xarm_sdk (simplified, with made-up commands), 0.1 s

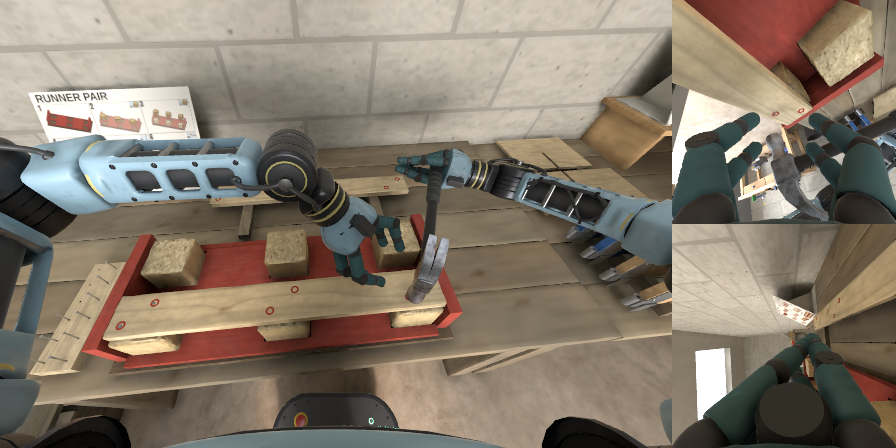R 603 -165 169, 32 95 0, -7 2 -100, 0, tips 19 22 128, 19 31 141, -19 10 140, -19 -10 140. L 345 -75 161, -10 -59 -80, 79 -53 30, 50, tips 18 33 131, 19 -33 131, -19 -33 131, -19 33 131. Base. Head 0 50. Camera 131 -1 515, 63 0 -77, 0 -100 0
right.set_servo_cartesian([603.2, -165.4, 169.3, -90.2, 4.4, -18.9])
right.set_gripper_position(0)
right.move_thumb(18.6, 22.1, 127.5)
right.move_index(18.6, 31.0, 141.2)
right.move_middle(-18.6, 10.3, 139.5)
right.move_ring(-18.6, -10.4, 139.6)
left.set_servo_cartesian([344.9, -75.2, 160.7, 159.8, 31.1, 45.2])
left.set_gripper_position(379)
left.move_thumb(18.5, 33.2, 131.0)
left.move_index(18.6, -32.8, 131.1)
left.move_middle(-18.6, -32.7, 131.3)
left.move_ring(-18.6, 32.7, 131.0)
base.move(0.0, 0.0, 0.0)
head.move(0.1, 50.4)

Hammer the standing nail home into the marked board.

right.set_servo_cartesian([602.7, -165.2, 170.1, -91.0, 7.0, -18.9])
right.move_thumb(18.6, 54.6, 91.9)
right.move_index(18.6, -26.9, 122.2)
right.move_middle(-18.6, -2.7, 136.2)
right.move_ring(-18.6, -10.0, 139.6)
left.set_servo_cartesian([353.9, -84.3, 172.2, 154.2, 27.4, 32.9])
left.set_gripper_position(386)
left.move_thumb(18.5, 34.3, 131.0)
left.move_index(18.6, -33.4, 131.2)
left.move_middle(-18.6, -33.1, 131.3)
left.move_ring(-18.6, 33.1, 131.1)
base.move(0.1, 0.0, 0.0)
head.move(0.0, 50.4)
